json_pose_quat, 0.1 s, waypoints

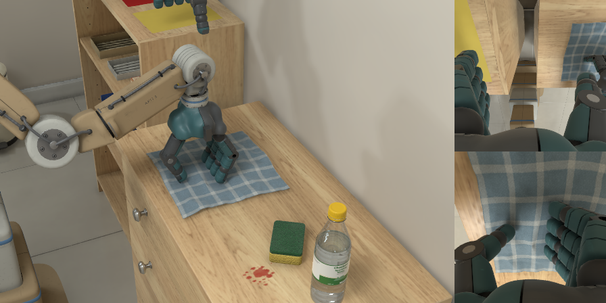R 554 -356 27, 1 0 -100, 100 -2 1, 53, tips 0 -40 180, 43 39 183, 14 39 183, -14 39 183, -43 39 183. L 656 -68 288, 0 0 -100, 0 -100 0, 156, tips 0 97 180, 43 -93 183, 14 -93 183, -14 -93 183, -43 -93 183. Camera 91 -1513 940, 35 74 -57, 91 -42 0
{"right": {"position": [0.554, -0.356, 0.027], "rotation": [0.002, 0.714, 0.700, 0.002], "gripper": 0.053, "thumb": [0.000, -0.040, 0.180], "index": [0.043, 0.039, 0.183], "middle": [0.014, 0.039, 0.183], "ring": [-0.014, 0.039, 0.183], "little": [-0.043, 0.039, 0.183]}, "left": {"position": [0.656, -0.068, 0.288], "rotation": [0.000, -1.000, -0.002, 0.001], "gripper": 0.156, "thumb": [0.000, 0.097, 0.180], "index": [0.043, -0.093, 0.183], "middle": [0.014, -0.093, 0.183], "ring": [-0.014, -0.093, 0.183], "little": [-0.043, -0.093, 0.183]}}

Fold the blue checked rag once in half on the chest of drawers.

{"right": {"position": [0.491, -0.356, 0.024], "rotation": [0.000, 0.710, 0.704, 0.007], "gripper": 0.058, "thumb": [0.000, -0.044, 0.181]}, "left": {"position": [0.655, -0.068, 0.288], "rotation": [0.001, -1.000, -0.001, 0.001]}}
